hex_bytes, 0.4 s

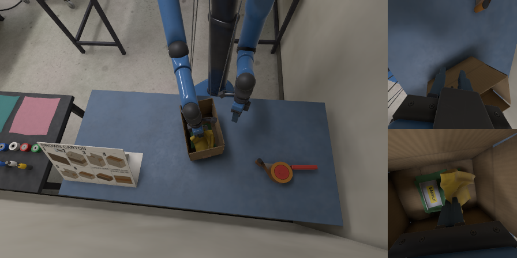R -23 956 318, 15 98 -15, 19 -18 -97, 3. L 159 881 382, -5 96 -28, -44 -27 -86, 31. Base. Camera 1067, -6 94 34, 100 6 0

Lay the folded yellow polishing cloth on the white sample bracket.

7FA7C2813831807809FFF800800800800800800AB0800800800
